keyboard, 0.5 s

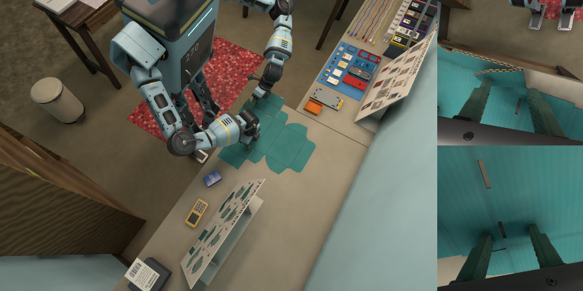R 132 1104 493, 14 99 -10, 57 0 82, 50. L 153 1081 708, -36 90 -24, 52 40 76, 50. Base. Camera 1120, -2 92 40, 100 3 0

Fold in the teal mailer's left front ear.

L> d71 r14 s32 i2 q3 l13
